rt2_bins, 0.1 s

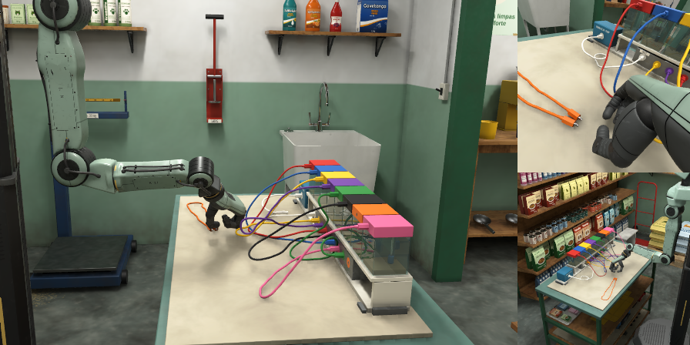R 497 -1 41, -10 37 -93, 99 13 -5, 5, tips 22 39 129, 24 74 131, 8 52 90, -13 48 80. Base. Camera 31 -1440 595, 37 90 -24, 93 -37 2

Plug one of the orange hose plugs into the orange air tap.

0 129 144 128 129 126 125 248 128 129 128 128 126 128 128 128 128 128 128 128 128 128 128
